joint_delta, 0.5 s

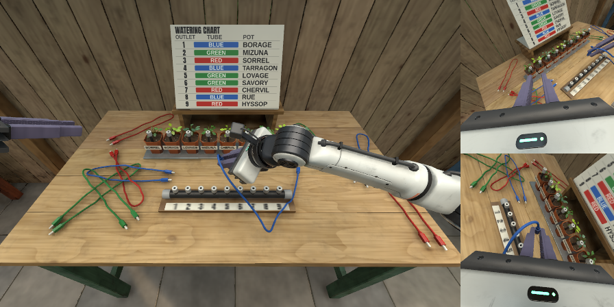R joints 63 32 -75 110 45 -59 12, 531 18 157, 51 49 -71, 84 -48 27, 13. L joints 83 96 -82 110 116 -39 -31, 515 381 290, 70 -45 -56, -55 -84 0, 24. Torso joints 403. Base. Head 0 45. Camera 151 0 574, 70 0 -71, 0 -100 0

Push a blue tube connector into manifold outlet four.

R422457540537428444730487 L500500500500501500499500
